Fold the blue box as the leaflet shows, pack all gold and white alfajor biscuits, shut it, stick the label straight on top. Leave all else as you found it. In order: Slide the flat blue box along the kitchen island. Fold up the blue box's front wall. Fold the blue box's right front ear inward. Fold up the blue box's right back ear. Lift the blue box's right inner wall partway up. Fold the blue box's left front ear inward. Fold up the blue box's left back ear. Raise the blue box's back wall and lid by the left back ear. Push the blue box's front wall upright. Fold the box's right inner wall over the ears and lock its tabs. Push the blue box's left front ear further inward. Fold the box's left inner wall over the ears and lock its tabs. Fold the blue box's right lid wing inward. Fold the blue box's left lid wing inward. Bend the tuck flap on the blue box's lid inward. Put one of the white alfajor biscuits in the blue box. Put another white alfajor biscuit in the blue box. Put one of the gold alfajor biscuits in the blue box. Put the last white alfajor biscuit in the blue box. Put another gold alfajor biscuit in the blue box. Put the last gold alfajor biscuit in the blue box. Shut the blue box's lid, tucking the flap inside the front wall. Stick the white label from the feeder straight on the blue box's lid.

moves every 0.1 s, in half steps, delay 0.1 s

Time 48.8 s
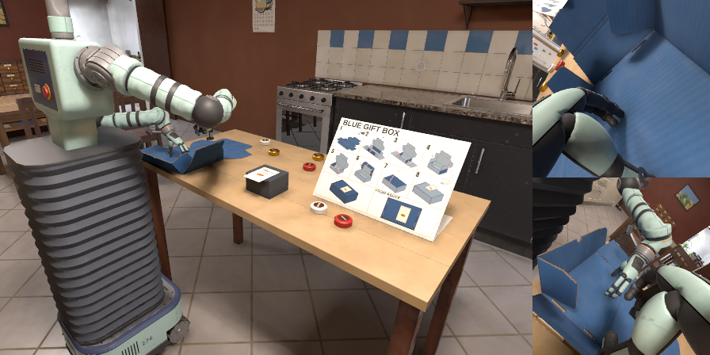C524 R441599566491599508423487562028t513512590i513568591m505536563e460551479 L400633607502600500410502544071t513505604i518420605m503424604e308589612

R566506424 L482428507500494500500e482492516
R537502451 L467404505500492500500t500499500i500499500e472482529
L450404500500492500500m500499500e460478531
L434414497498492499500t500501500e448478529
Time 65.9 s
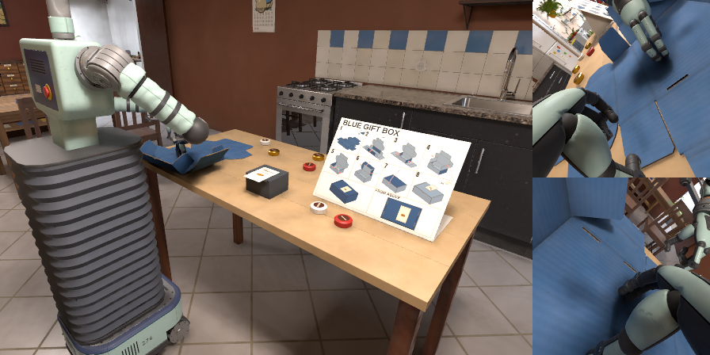C524 R406633602499600503441497581070t513498605i518580605m503581605e443575515 L388626648511599494410512542028t513489591i513432592m505463562e299573632

L500500500
L497516503
L493534506500502500500
L494542504
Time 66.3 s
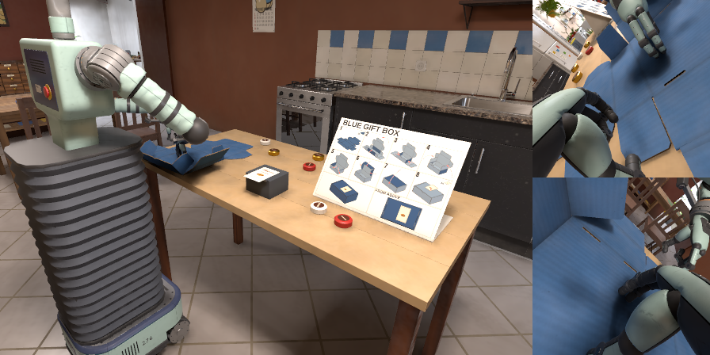C524 R406633602499600503441497581070t513498604i518580605m503581605e443575515 L388629648511599494410512543028t513489591i513432592m505463562e299573631

L498538499
L508522492
L515504487
L519500482
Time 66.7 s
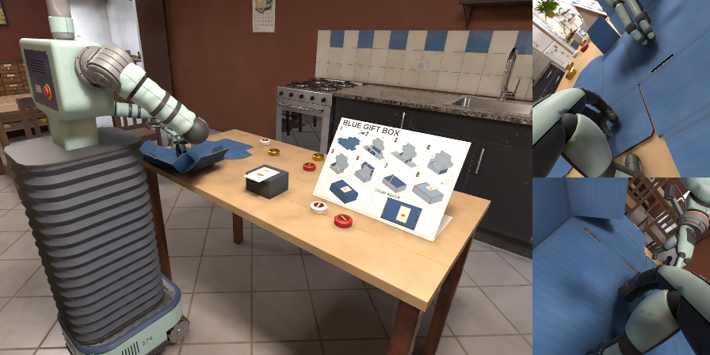C524 R406633602499600503441497581070t513498604i518580605m503581605e443575515 L388636648511599494411512543028t513489591i513432592m505463562e303576629

L519500482
L512500488
hold
Rt500506501 L502498495
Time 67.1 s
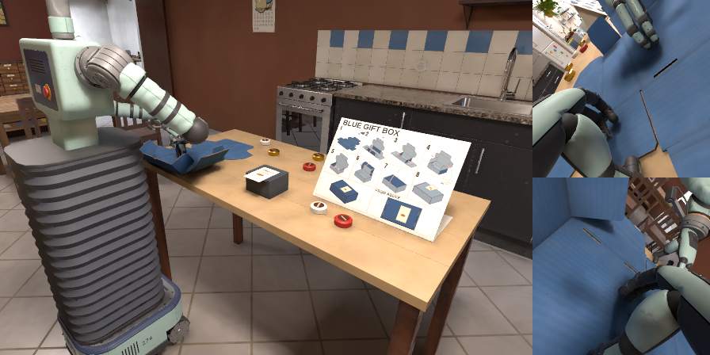C524 R406633602499600503441497581071t513497604i518580605m503581605e443575515 L391636646511599495411512543029t512490591i513432592m505463562e304576629

L502494495t502499500
L502488495t502499499
Rt500507501 L502484495
L503480493t502498499
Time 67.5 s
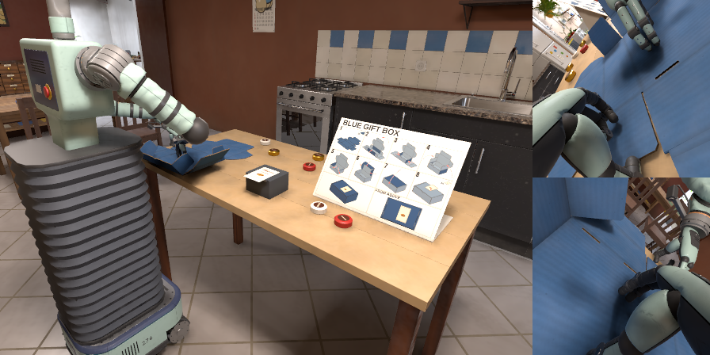C524 R406633602499600503441497581071t513497604i518580605m503581605e443575515 L391635646511599494411512543030t512490591i513432592m505463562e304576629

L505476493t502498499
L506474492
L508474491t502498499
L508476492t501500500
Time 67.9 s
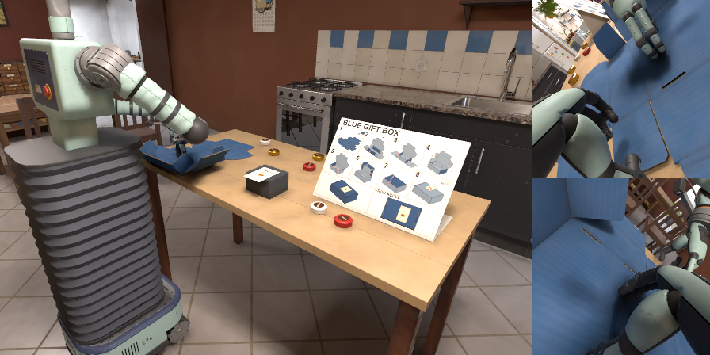C524 R406633602499600503441497581070t512498604i518580605m503581605e443575515 L392630645511599494411512543028t514488590i513432591m505463562e303575630

L508476492t499501500
L508476491
L505480493
L484492512
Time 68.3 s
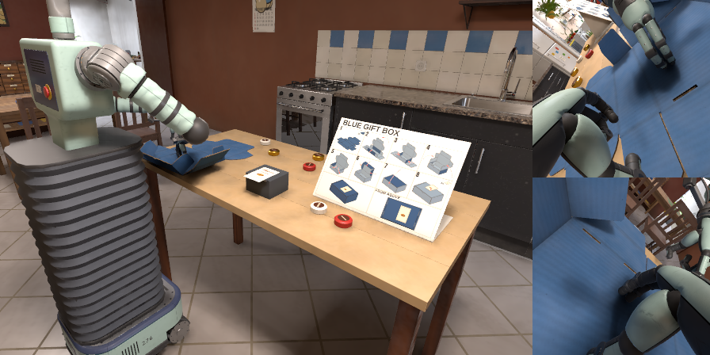C524 R407633602499600503441497581070t513498604i518580605m503581605e443575515 L394626643511599494411512543028t513488590i513432592m505463562e303574631

L463504530
L472504523
L490500507
hold
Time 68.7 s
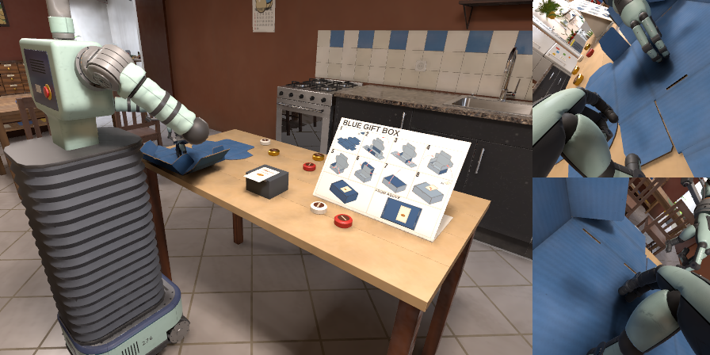C524 R406633602499600503441497581070t512498604i518580605m503581605e443575515 L389626647511599494411512543028t513489590i513432592m505463562e300573632

hold
L499520502
L498540505500502500500
L499544502
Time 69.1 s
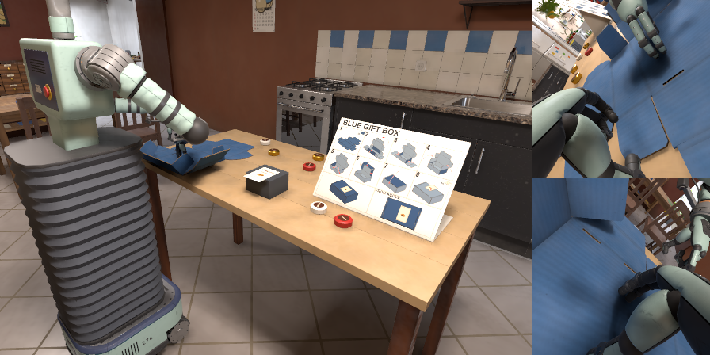C524 R407633602499600503441497581070t512498604i518580605m503581605e443575515 L389630648511599494411512543028t513489590i513432592m505463562e301573631

L502538496
L508522492
L515504487
Rt501505501 L516504483
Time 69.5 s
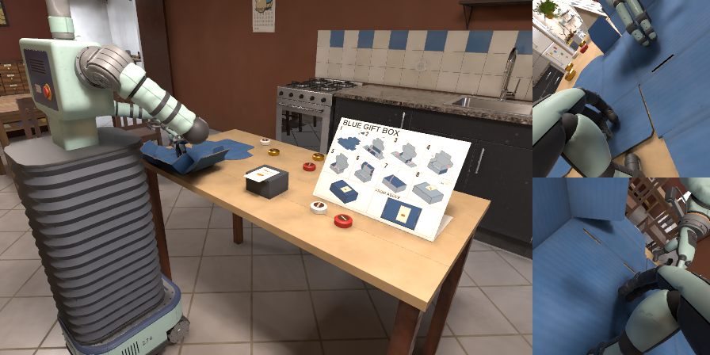C524 R406633602499600503441497581070t512498604i518580605m503581605e443575515 L390636647511599494411512544028t513488590i513432592m505463562e304576629

L515502485
L509502489
Lt501500500
hold
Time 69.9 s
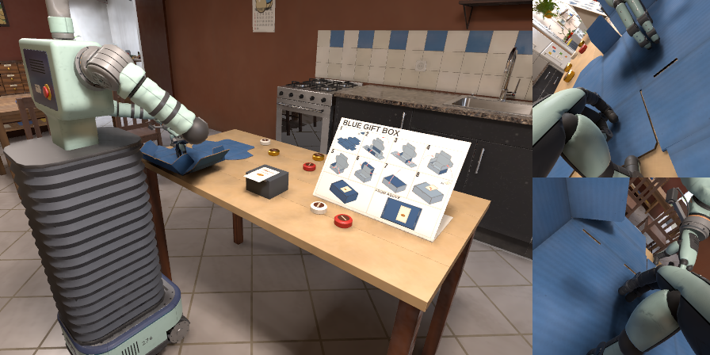C524 R406633602499600503441497581071t512497605i518580605m503581605e443575515 L392636646510599495411512544029t512490590i513432592m505463562e306576628

Lt502500500
L504504495499500497500t502499500
Rt501506501 L504500495497502492500
L505496493493502486500t502499500
L503494493489500480500t502498500
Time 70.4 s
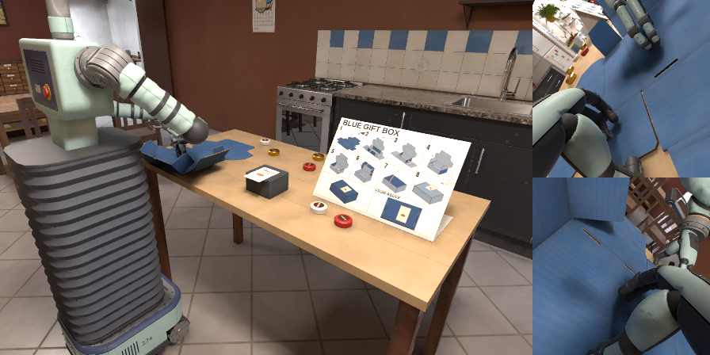C524 R406633602499600503441497581071t513497605i518580605m503581605e443575515 L392636645514599493412515545030t512490591i513432592m505463562e306577628

Rt501507500 L502490496489500480500
L502488496491500485500
L501486494494498489500
L502484495
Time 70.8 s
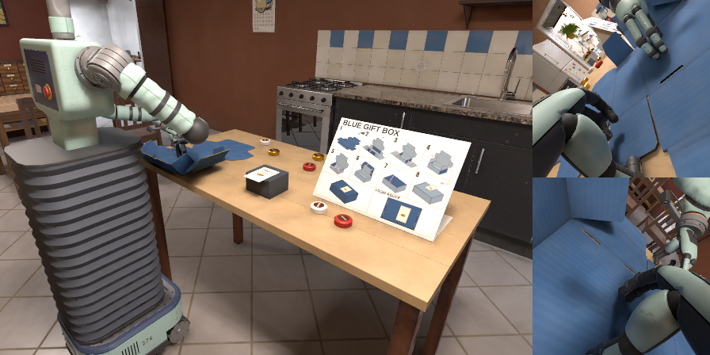C524 R407633602499600503441497581070t513498604i518580605m503581605e443575515 L392634645526596487415529543030t513490591i513432592m505463562e304579626

L502484495t502497499
Rt500506501 L505482493501500503500
L506480492504500506500
L506480492505500509500t501498499
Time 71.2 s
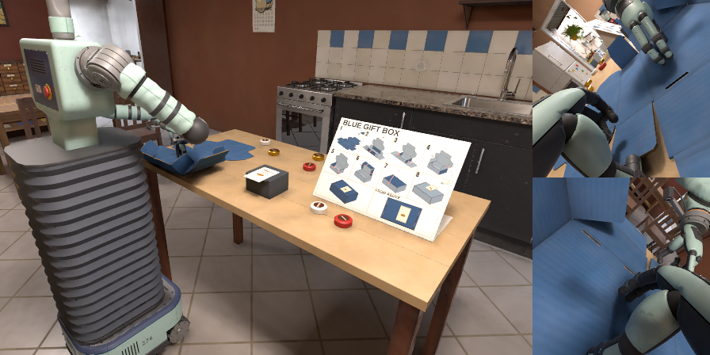C524 R406633602499600503441497581069t513499604i518580605m503581605e443575515 L393631645526596487414529543029t513489591i513432592m505463562e303579626

L508478491506500511500
L511476490506500511500
Rt499505501 L510478491506500511500t500501500
L511480490505500513500t499502500
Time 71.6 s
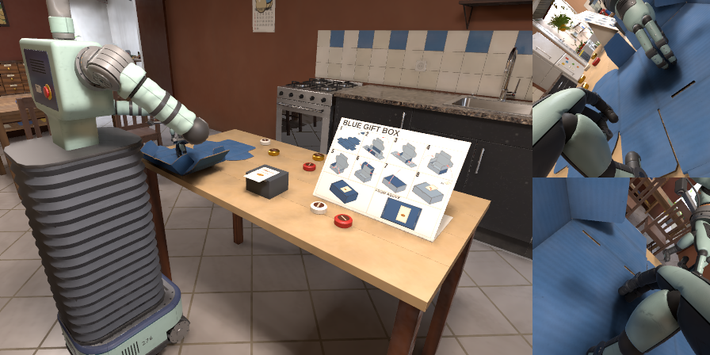C524 R407633602499600503441497581069t513499604i518580605m503581605e443575515 L394627643518598491412520544027t514487590i513432592m505463562e303576629

Rt499504501 L505482493506500511500
L486494511504500506500t499501500
L466506527
Rt499503500 L473506521
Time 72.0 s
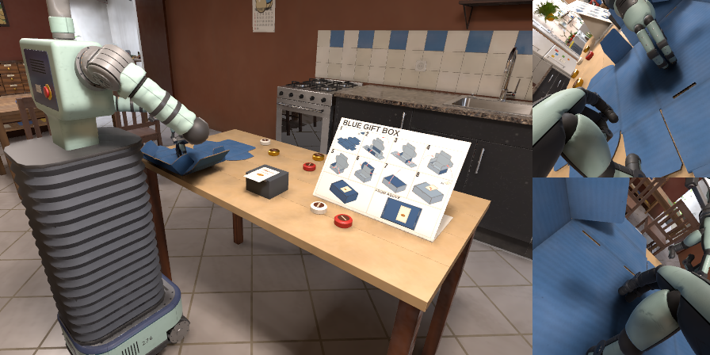C524 R406633602499600503441497581069t513499605i518580605m503581605e443575515 L393625645511599495411512544029t513489590i513432592m505463562e303573632

hold
hold
hold
R517476490505500504500
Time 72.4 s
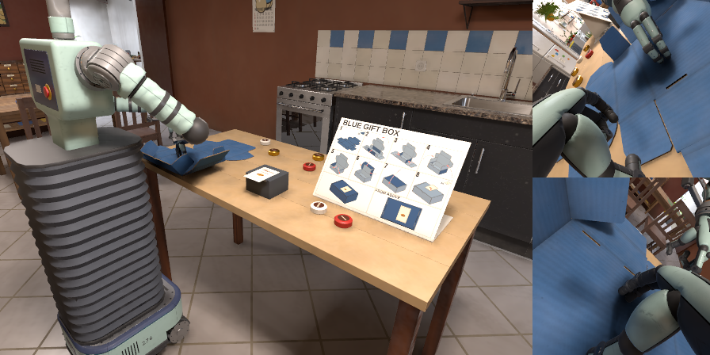C524 R406633602499600503441497581069t513499605i518580605m503581605e443575515 L391626647511599494411512544029t513489590i513432592m505463562e302573632

R537450481508498506500t499503501
R560454472512496507500t500498500
R582472464515496511500
R591480461516498514500t500497499
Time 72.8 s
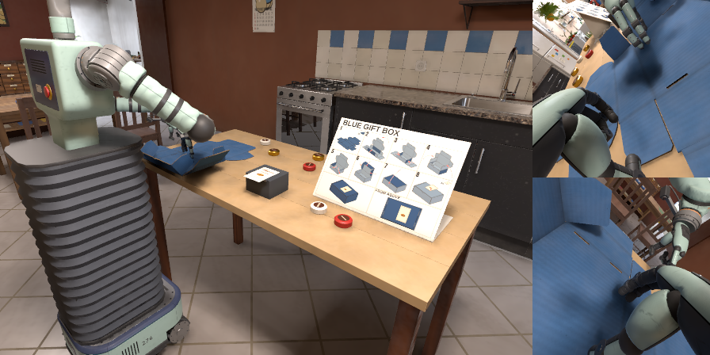C524 R417625598494599509440489579068t512501605i518580605m503581605e448572508 L391626647511599494411512544029t513489590i513432592m505463562e301573632

R592482464516498514500
R590488485513496510500
R577494508510498507500
R546498529
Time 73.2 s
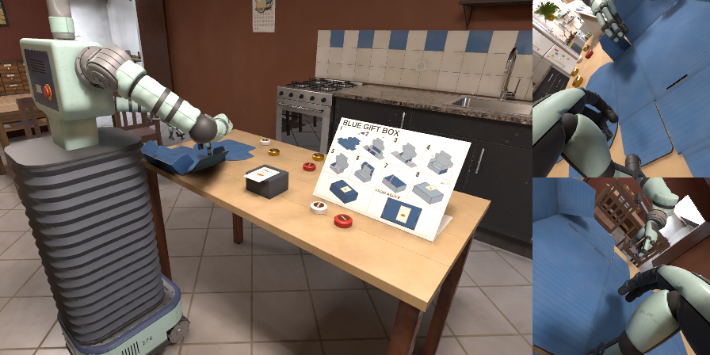C524 R436622594485597520440475576070t512498604i518580605m503581605e452569498 L391626646511599495411512544029t513489590i513432592m505463562e301573632

R515502540
R485502539
R465498535
R459496534
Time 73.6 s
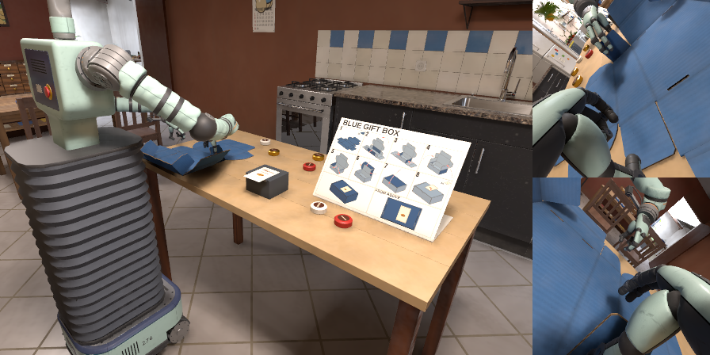C524 R438623602484597521441474576071t512498604i518580605m503581605e450570506 L391626647511599494411512544029t513489590i513432592m505463562e301573632

R459496534t501501501
R459496534
R461496529
R470492498498500499500
